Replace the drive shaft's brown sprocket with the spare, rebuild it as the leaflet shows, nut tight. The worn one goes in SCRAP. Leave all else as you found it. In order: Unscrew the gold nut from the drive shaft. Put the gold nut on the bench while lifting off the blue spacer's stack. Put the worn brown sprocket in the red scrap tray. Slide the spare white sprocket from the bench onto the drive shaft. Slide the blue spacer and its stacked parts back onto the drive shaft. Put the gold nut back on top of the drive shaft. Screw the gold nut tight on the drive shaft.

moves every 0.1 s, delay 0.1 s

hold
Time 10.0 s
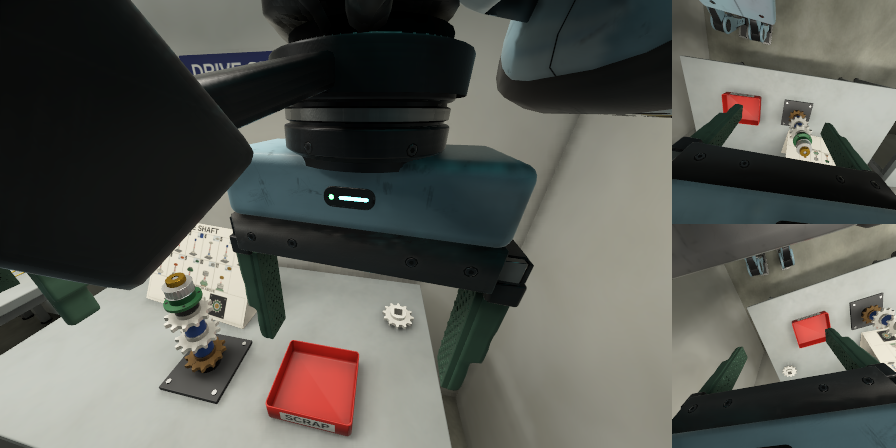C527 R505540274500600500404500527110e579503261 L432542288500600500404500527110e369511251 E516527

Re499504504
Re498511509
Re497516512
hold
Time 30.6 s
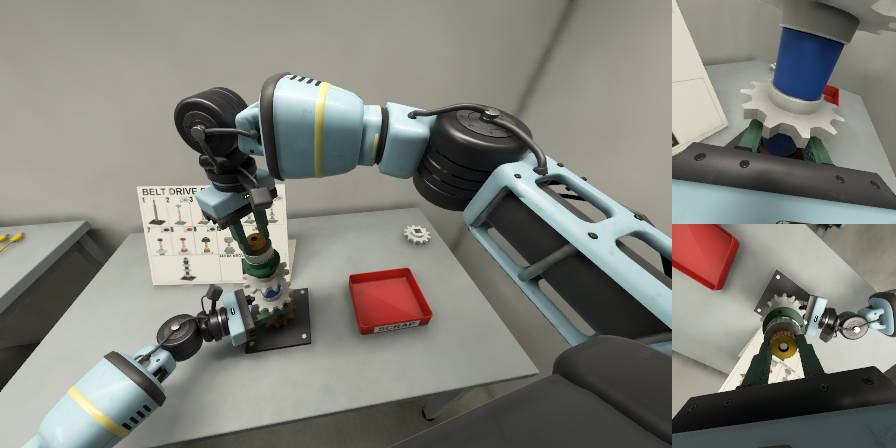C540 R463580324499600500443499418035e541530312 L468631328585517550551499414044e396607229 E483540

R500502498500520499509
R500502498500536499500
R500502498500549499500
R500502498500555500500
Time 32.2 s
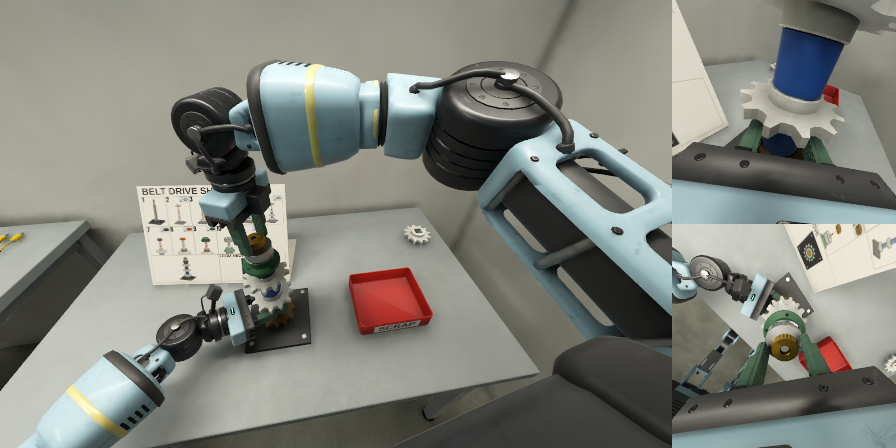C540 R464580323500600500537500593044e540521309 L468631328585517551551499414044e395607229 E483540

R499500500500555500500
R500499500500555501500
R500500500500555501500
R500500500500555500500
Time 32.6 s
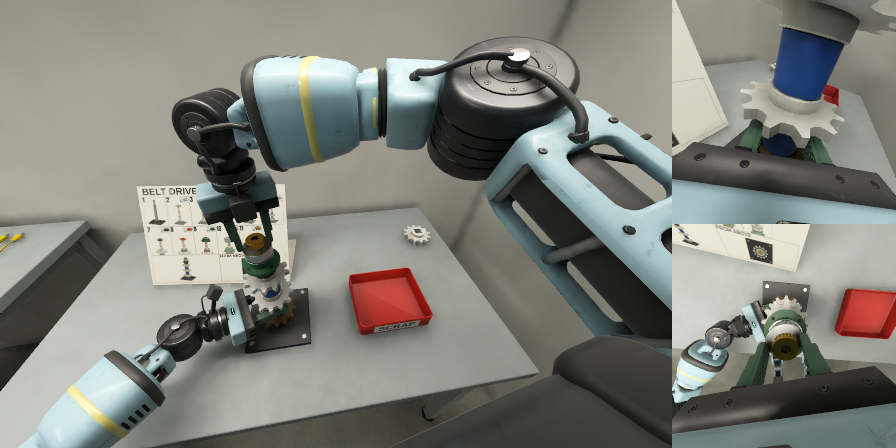C540 R464580324499600500594501535044e539517307 L468631328585517550551499414044e395607230 E483540

R499500500500555500500
R500499500500555501500
R500500500500555501500e497487492
R500500500500554500500
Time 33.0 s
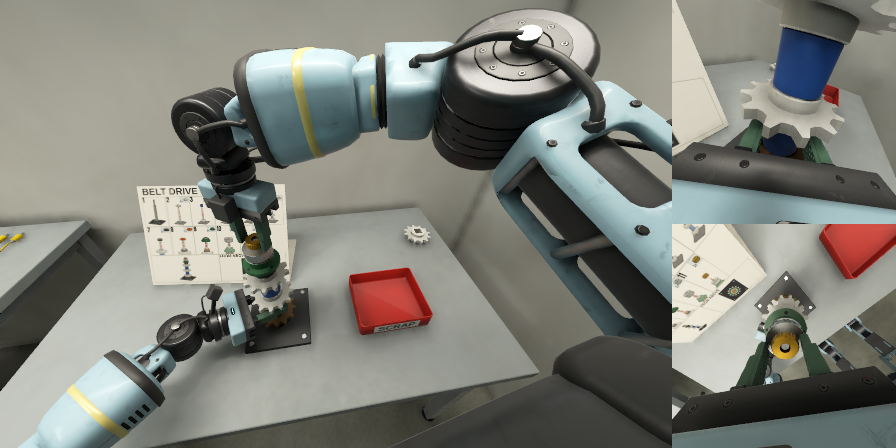C540 R464580324499600500589501454044e538514305 L468631328585517550551499414044e395607229 E483540

R499499500500551500500
R500499500500532500500
R500500500500511500500
hold
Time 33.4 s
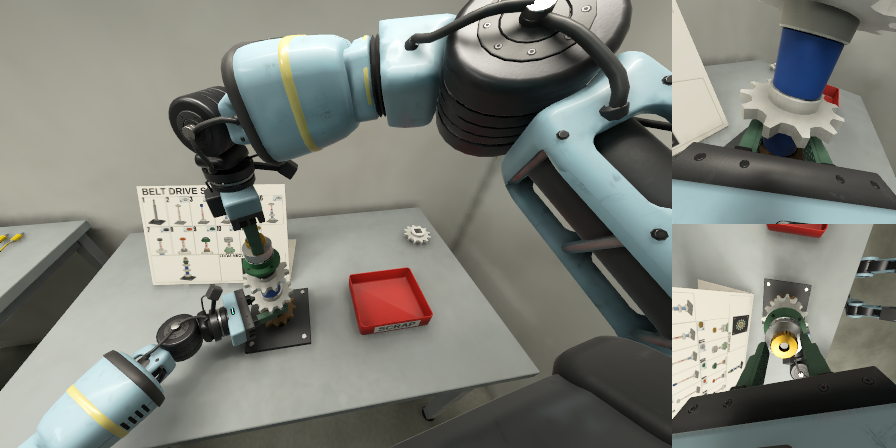C540 R464580323500600500547500412044e537509302 L468631328585517550551499414044e395607229 E483540

hold
R500500500500490500460
R501500500500479500460
R500500501500465500464
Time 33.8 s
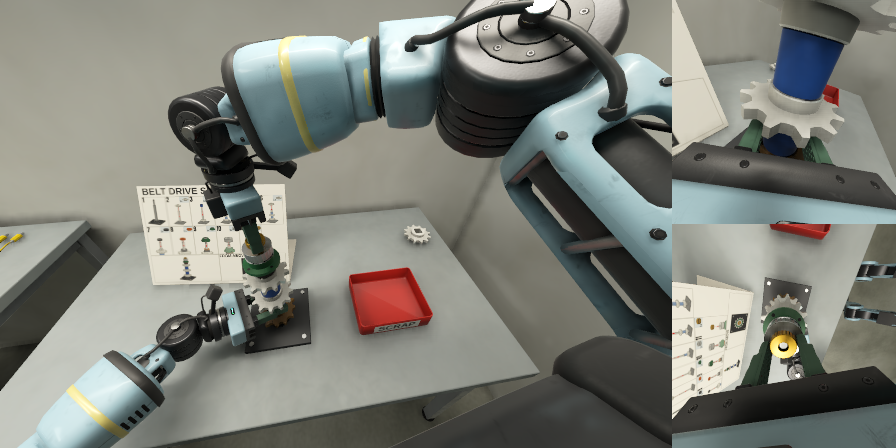C540 R463580323500600500556500417036e537509302 L468631328585517551551499414044e395607229 E483540

R500501502500452500500
R500501502500446500500
R500501502500444499500
R499501503500444499500
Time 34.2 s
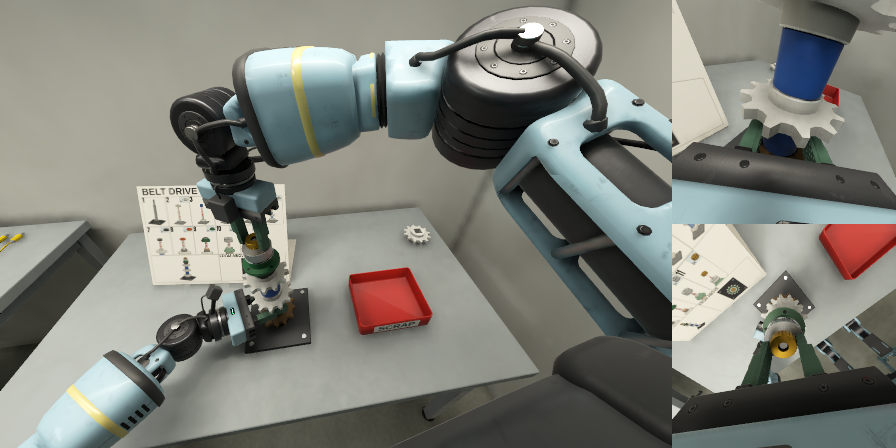C540 R464580323500600500597500475035e538513305 L468631328585517551551499414044e395607230 E483540

R499501503501445500500e502507504
R498501503501445500500
R498501503501445500500
R497501502501444500500
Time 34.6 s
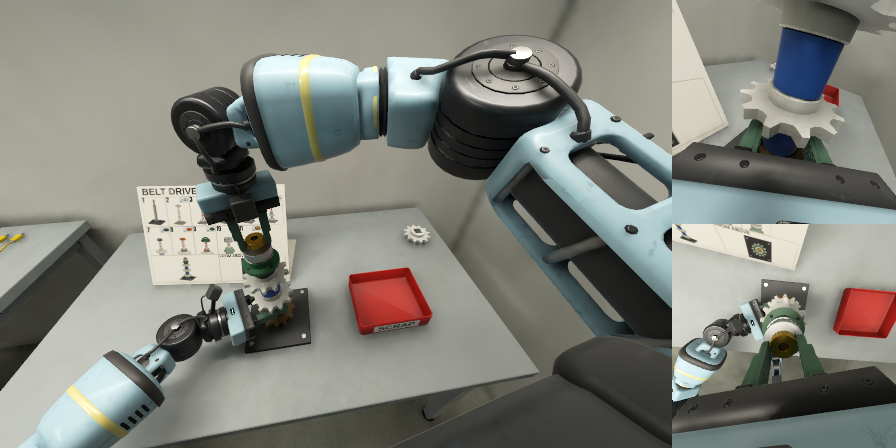C540 R464580323500600499584500555035e539517308 L468631328585517551551499414044e395607230 E483540

R497501502500445500500
R496501502500445500500
R496501501500445500500
R496501501500444501500e499505502
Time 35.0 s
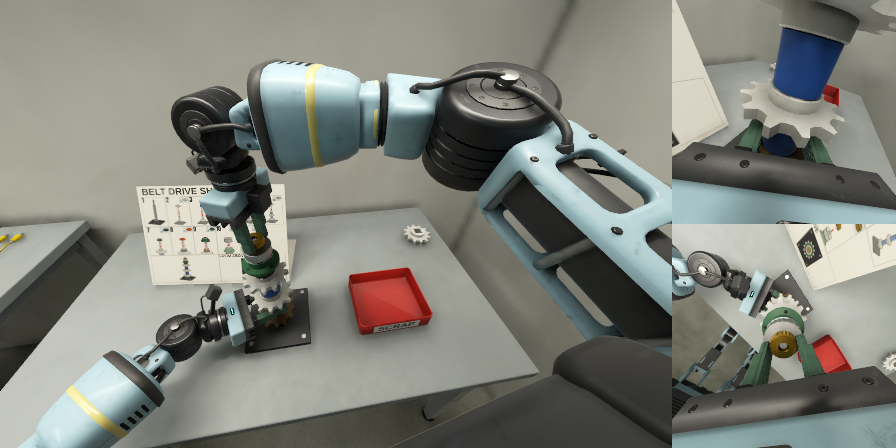C540 R464579324501600500516500599035e540522309 L468631328585517551551499414044e395607229 E483540

R496502500500444501500
R496502499500444501500
R496502499499444500500
R496502498499444500500
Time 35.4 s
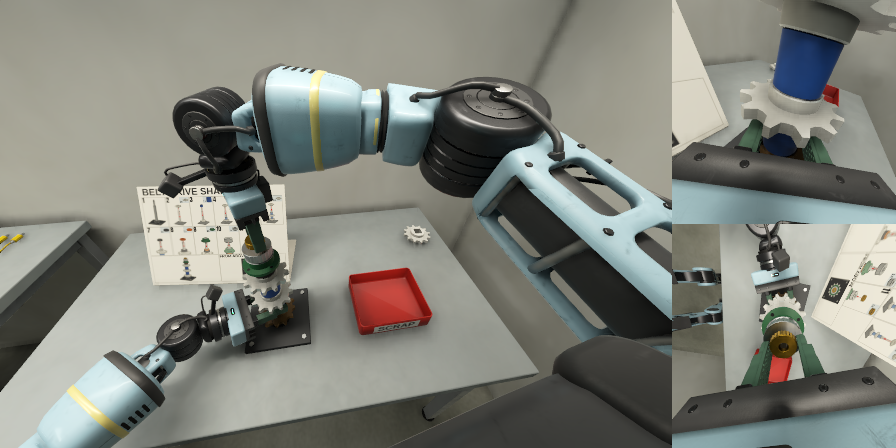C540 R464580324500600500437500578035e540524310 L468631328585517551551499414044e395607229 E483540

R497502498499444500500
R497502497499444500500
R498502497499444500500
R498502497499444499500e498503501
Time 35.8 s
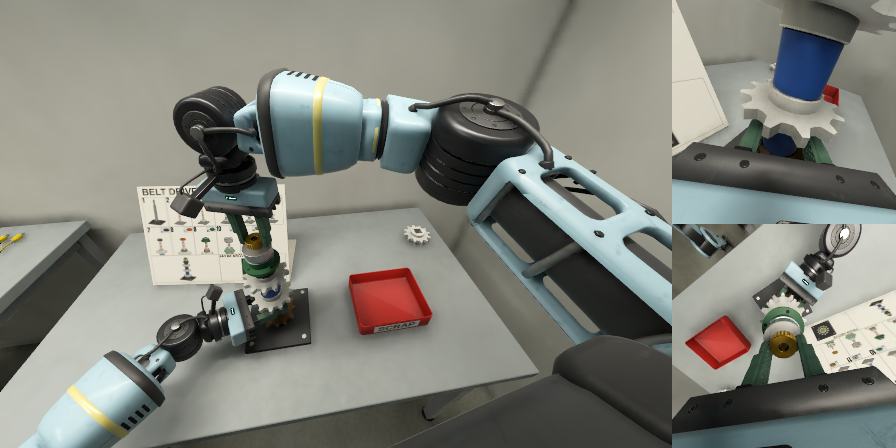C540 R464579324500600501400500505035e540528311 L468631328585517551551499414044e395607229 E483540

R499502497499444499500
R499502497499444499500
R500502497500448498500
R500502497500468498500
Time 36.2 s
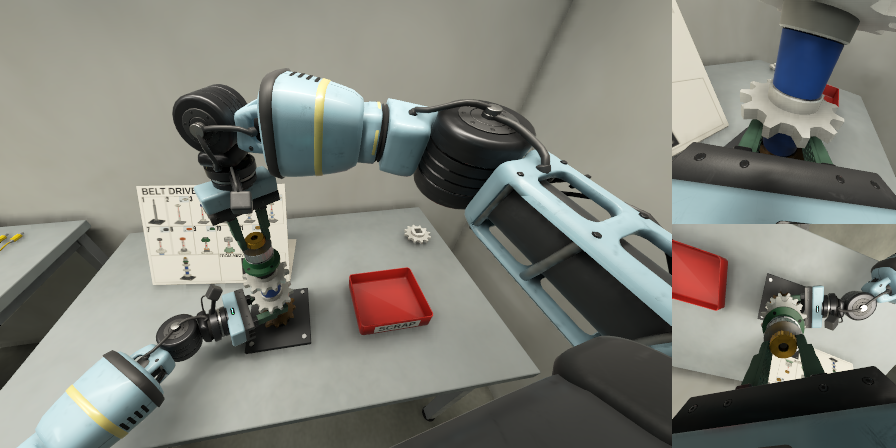C540 R463579324499600500429499430035e540529312 L468631328585517550551499414044e395607229 E483540

R501502498500488499500
R501502498
hold
R501502498500501499510
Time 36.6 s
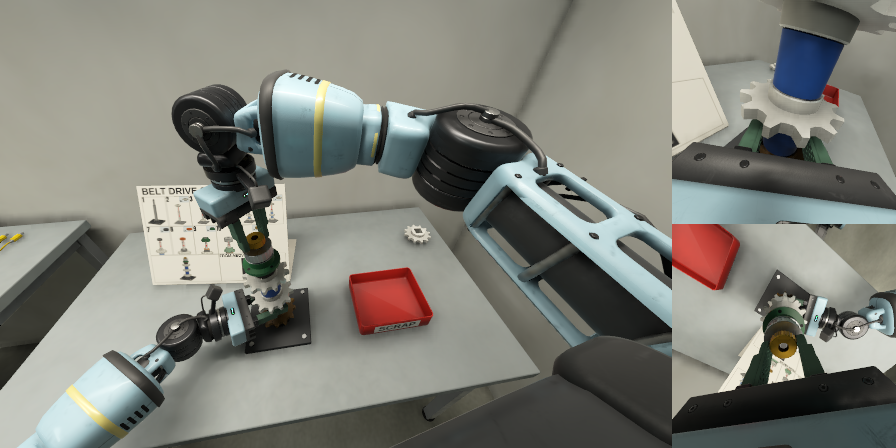C540 R463579324499600500443500418035e540530312 L468631328585517550551499414044e395607229 E483540

R501502498500509499509
R501502498500520499500
R500500500500535500500
R499500500500548500500
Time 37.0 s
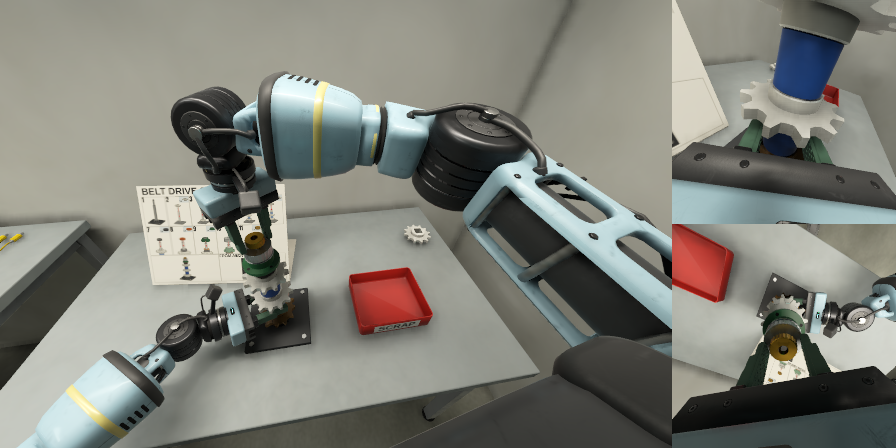C540 R464579323500600500427500432044e540530312 L468631328585517551551499414044e395607229 E483540

R499500500500554501500e500492499
R500500500500555501500
R501499500500555500500
R500500500500555500500
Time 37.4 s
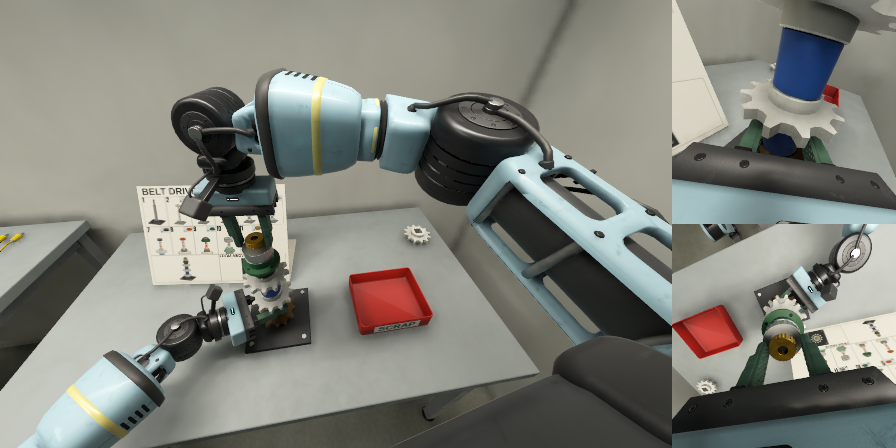C540 R464580324500600500400500506044e540528311 L468631328585517550551499414044e395607229 E483540

R499500500500555501500
R500500500500555501500
R500500500500555501500
R500500500500555500500e500489496
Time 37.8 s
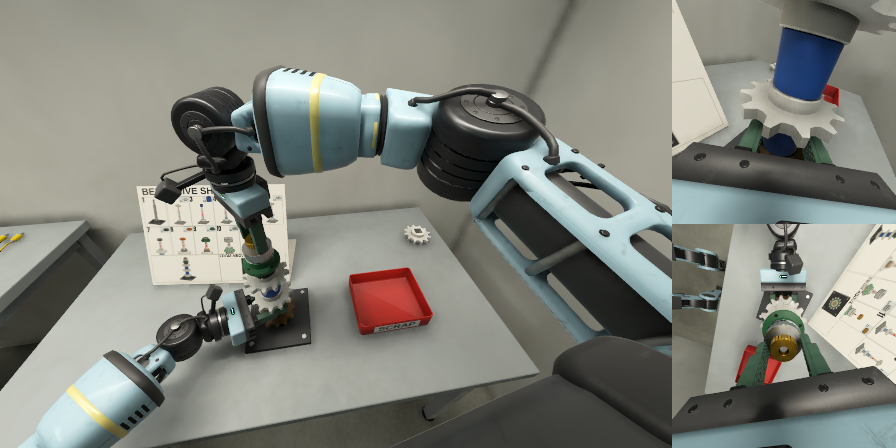C540 R464580323500600500438500578044e540526311 L468631328585517550551499414044e395607229 E483540

R500500500500555500500
R500499500500555501500
R500500501500555501500
R500500501500555500500
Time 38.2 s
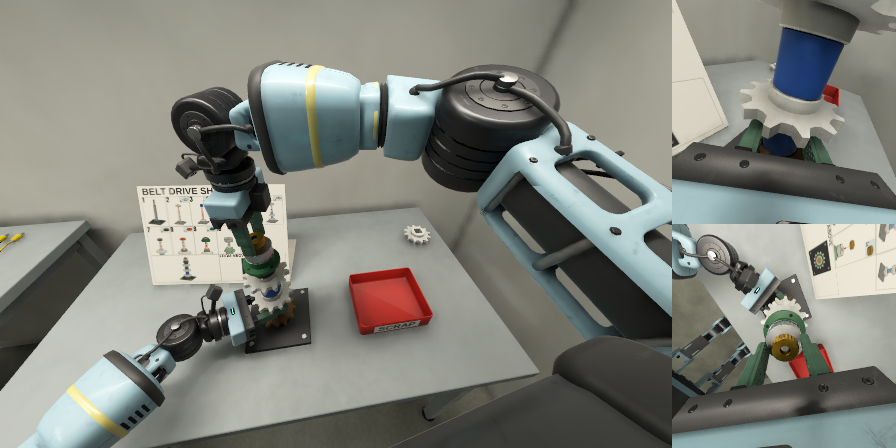C540 R464579323500600500517500599044e540522309 L468631328585517550551499414044e395607229 E483540

R500500500500555500500
R500499500501555500500
R500500500500554501500
R500500500500554501500e498489495
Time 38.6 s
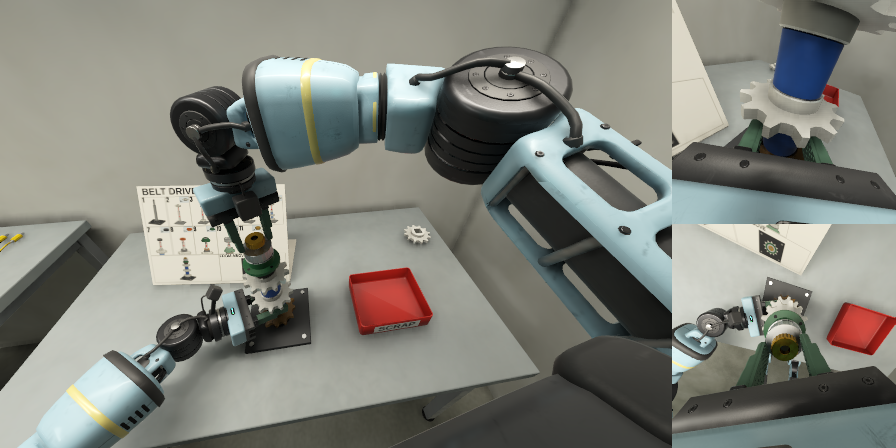C540 R464580324500600500584500554044e539519308 L468631328585517550551499414044e395607229 E483540

R499499500500555501500
R499499499500555500500
R500500500500555500500
R500500500500556501500
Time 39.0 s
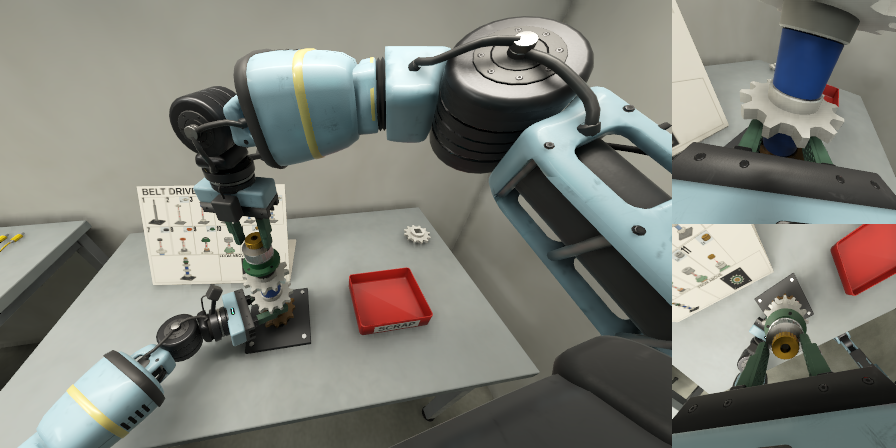C540 R463580323500600500596500473044e538515306 L468631328585517550551499414044e395607229 E483540

R500500500500555501500e497489493
R500500500500550500500
R500500500500531500500
R500499500500511501500
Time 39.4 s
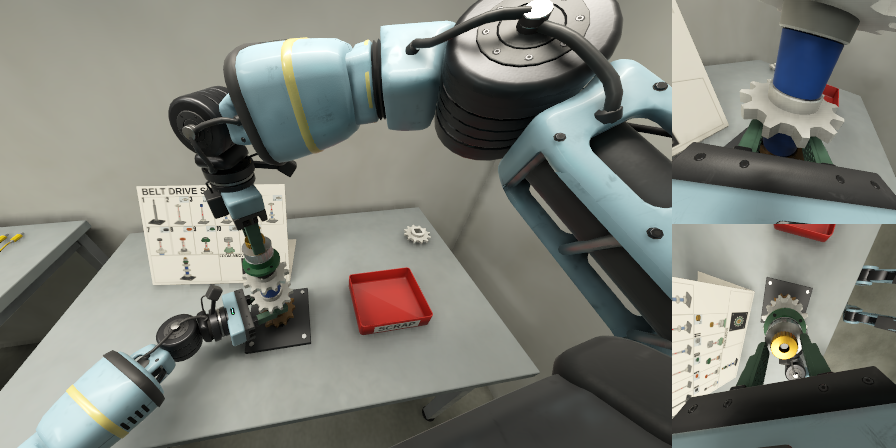C540 R463580323500600500551500414044e537510303 L468631328585517550551499414044e395607229 E483540

hold
R500500500500500500500
hold
R500501500500498500460
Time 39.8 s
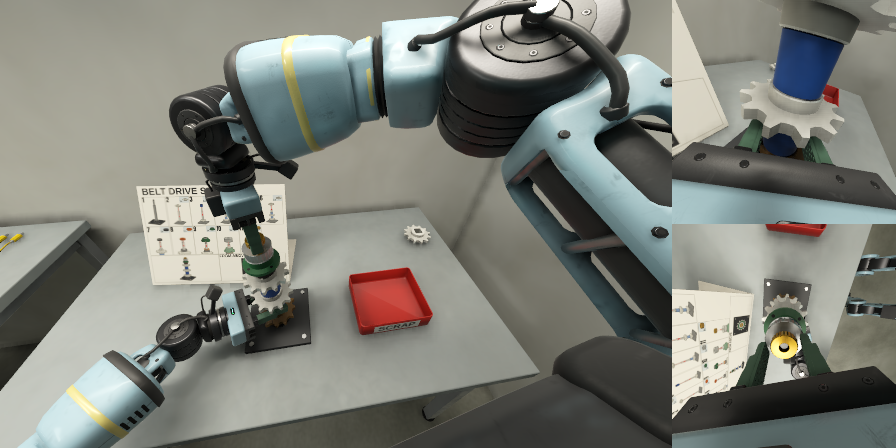C540 R464579323500600500547500412044e537509303 L468631328585517550551499414044e395607229 E483540

R500500500500491500460
R500500500500480499462
R500500501500465499500
R500500501500452500500
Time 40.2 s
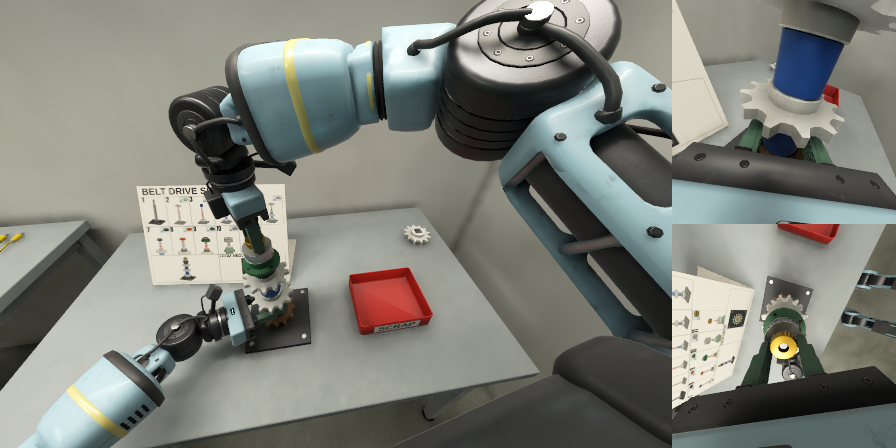C540 R464580323500600500566500424035e537511303 L468631328585517551551499414044e395607229 E483540

R499500501500446500500
R499500502500444499500e501508504
R499500502500444499500
R499500502500444499500
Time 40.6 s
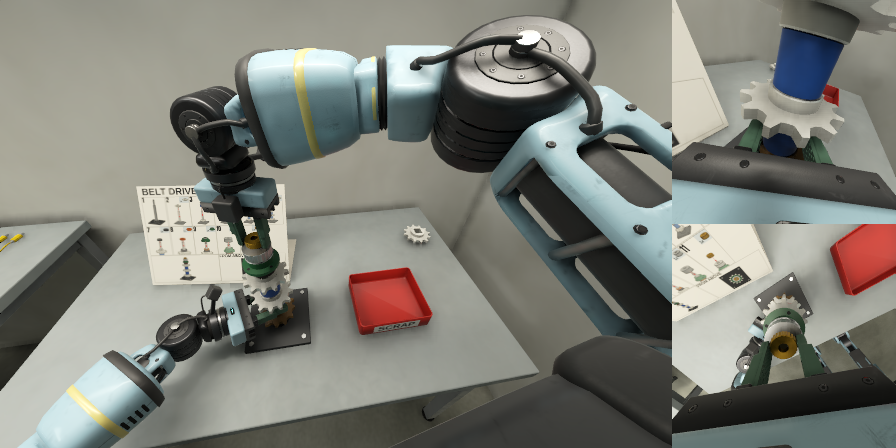C540 R464579323500600500600500495035e539515306 L468631328585517551551499414044e395607230 E483540

R498501502500445500500
R498501502501444500500
R498501502501444500500
R497501501501445500500
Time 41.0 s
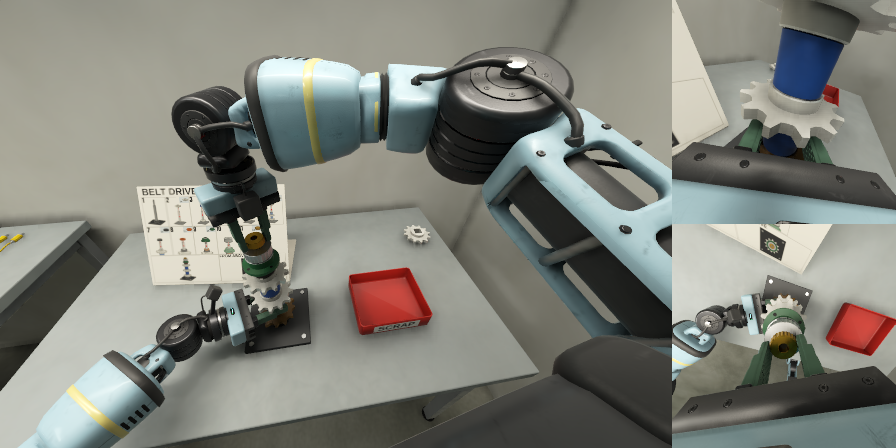C540 R464579323500600500570500571035e540519308 L468631328585517551551499414044e395607229 E483540

R497501501501445500500
R497501501501444500500e499506502
R497501500500444500500
R497501500500444500500
